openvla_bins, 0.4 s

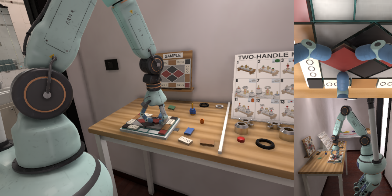R 46 104 713, 12 94 33, -52 -23 83, 39, tips 0 -26 132, 23 13 132, -26 15 133. Base. Camera 348, -11 -95 -30

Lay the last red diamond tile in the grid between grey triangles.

129 133 130 128 128 128 43 128 128 128 128 128 128 128 128 128 128 128 128
